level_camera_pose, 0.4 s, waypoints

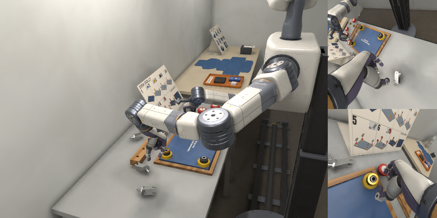R 110 777 1432, 0 100 0, -28 0 96, 27, tips 17 18 106, 16 76 107, 6 43 74, -10 40 66, -21 39 59. L -63 664 929, -18 97 -16, -71 -25 -66, 28, tips 15 -17 124, 15 -76 125, 6 -44 74, -10 -40 66, -21 -39 59. Base. Camera 847, -2 44 90, 100 4 0
R527694608500600500472500596027t500500500i500500500m500500500r500500500l500500500 L484666482482597484429475434028t500500500i500500500m500500500r500500500l500500500 B500500500

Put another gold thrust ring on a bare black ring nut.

R563692629500600500454500589027r500501500 L484666482481597484429475434028i500501500
